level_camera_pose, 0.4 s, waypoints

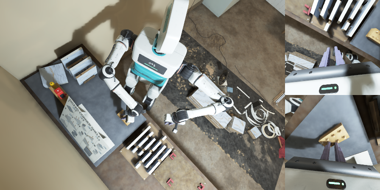R 70 1247 255, -30 95 1, -2 0 -100, 19. L 392 1133 198, 0 100 0, -99 0 16, 19. Base. Camera 1317, 17 93 33, 98 -18 0
R517812314470595501498500400019 L598783299500600500401500516019 B500500500

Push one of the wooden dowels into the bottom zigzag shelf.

R517812314470595501498500400000
